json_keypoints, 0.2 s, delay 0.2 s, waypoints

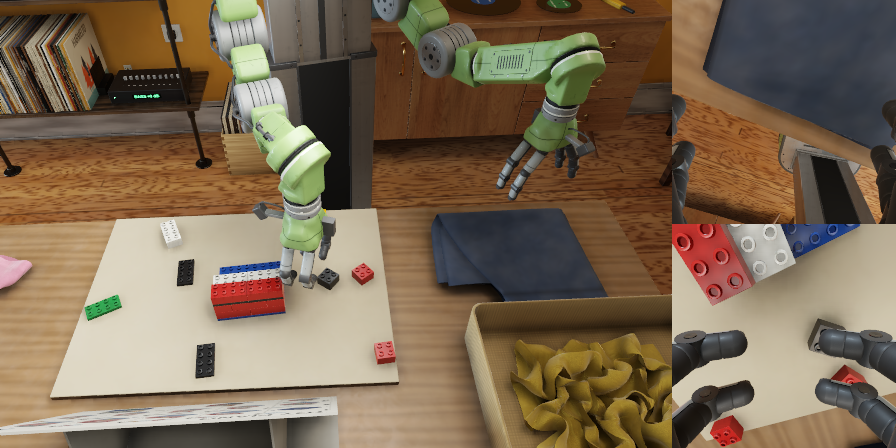R 506 -159 99, 1 0 -100, -86 50 -1, 42, tips 19 -29 130, 18 29 130, -18 28 131, -18 -28 130. L 427 327 143, 0 0 -100, 20 -98 0, 126, tips 18 74 147, 18 -74 147, -18 -74 147, -18 74 147. Base. Camera 1120 -236 824, -69 15 -71, 23 97 -2
{"right": {"points": [504.9, -158.5, 218.6, 532.7, -174.6, 98.9, 479.4, -143.5, 98.3], "thumb": [19.0, -29.0, 130.4], "index": [18.4, 28.7, 130.4], "middle": [-18.4, 28.2, 130.6], "ring": [-18.4, -28.2, 130.2]}, "left": {"points": [427.1, 327.5, 263.1, 441.8, 255.6, 143.4, 412.0, 398.6, 142.9], "thumb": [18.4, 74.0, 146.6], "index": [18.4, -74.1, 146.5], "middle": [-18.4, -74.1, 146.5], "ring": [-18.4, 74.1, 146.5]}, "base": [0.0, 0.0, 0.000]}

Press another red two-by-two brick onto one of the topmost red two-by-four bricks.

{"right": {"points": [495.8, -74.0, 188.6, 511.8, -100.5, 68.6, 479.2, -48.0, 68.6], "thumb": [19.0, -27.9, 129.9], "index": [18.4, 29.0, 130.5], "middle": [-18.4, 28.4, 130.7], "ring": [-18.4, -28.0, 130.3]}, "left": {"points": [426.8, 326.9, 263.2, 440.8, 255.2, 143.1, 412.8, 398.6, 143.2]}, "base": [-0.1, -0.2, 0.000]}
